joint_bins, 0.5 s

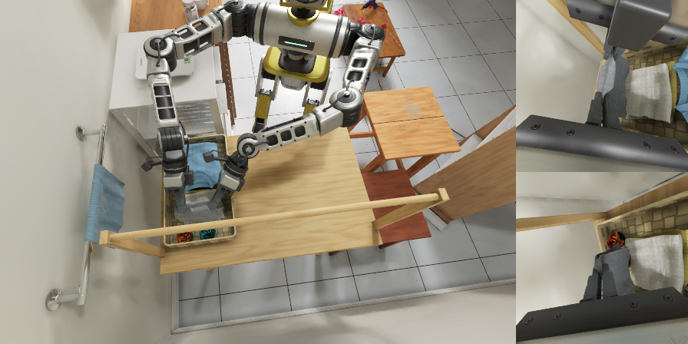R joints 97 36 -102 68 -96 41 -72, 697 -206 147, 68 22 -70, -65 -26 -71, 4. L joints 95 -4 -104 57 56 -41 1, 663 -120 148, 75 -33 -57, -65 -26 -71, 4. Torso joints 283. Base. Camera 829 60 885, -38 -10 -92, -26 97 0

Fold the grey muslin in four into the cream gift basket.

114 125 125 125 107 100 143 0 116 126 120 121 96 139 144 15 128 128 128 128
